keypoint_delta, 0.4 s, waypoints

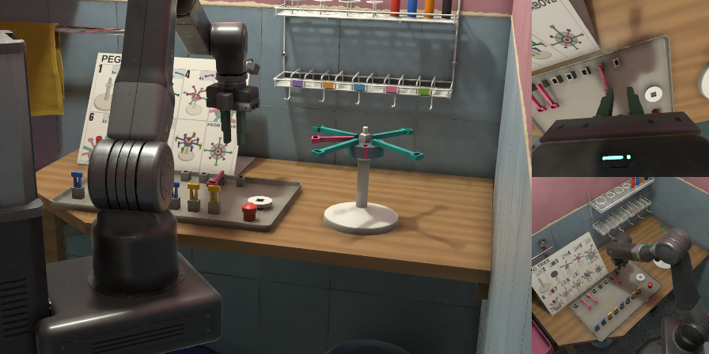R -67 478 1733, 3 100 4, 89 -1 -45, 24. Base. Camera 609, 0 31 95, 100 -1 0

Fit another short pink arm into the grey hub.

R466564525492499497498500512 B500500500
